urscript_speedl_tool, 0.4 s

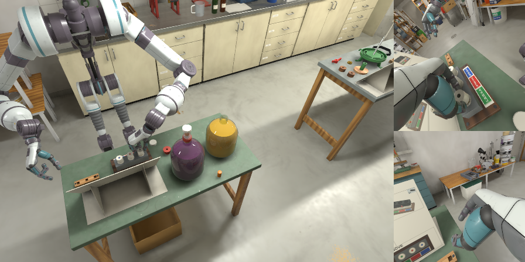R -698 1022 656, 63 75 -20, -30 0 -95, 24, tips 21 27 153, 22 89 155, 8 54 93. L -314 1086 850, 2 100 -1, 93 -1 38, 15, tips 21 -33 153, 24 -81 155, 9 -55 79. Base. Camera 1185, 1 74 68, 100 -1 0

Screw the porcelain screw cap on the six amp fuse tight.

speedl(in_tool([0.000, 0.000, 0.000, 0.00, 0.00, 0.00]), a=5) # right
rq_move(203) # right
set_thumb([0.000, 0.000, 0.000]) # right
set_index([0.000, 0.000, 0.000]) # right
set_middle([0.000, 0.000, 0.000]) # right
speedl(in_tool([0.004, -0.002, 0.003, 0.01, -0.01, 1.84]), a=5) # left
rq_move(255) # left
set_thumb([0.000, 0.000, 0.000]) # left
set_index([0.000, 0.000, 0.000]) # left
set_middle([0.000, 0.000, 0.000]) # left
set_base([0.000, 0.000, 0.000])
